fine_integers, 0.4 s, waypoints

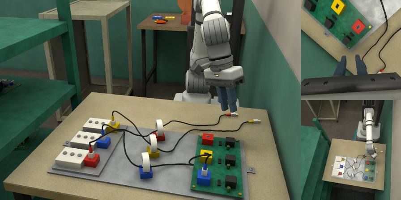R 563 125 119, 12 27 -95, -67 -69 -28, 23. Base. Camera 1337 72 519, -87 -21 -45, -23 97 0
56252,12470,11896,-26415,10424,-183,2301,0,0,0

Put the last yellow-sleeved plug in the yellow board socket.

47295,17304,9056,-23158,13051,5547,2301,-6,-2,3
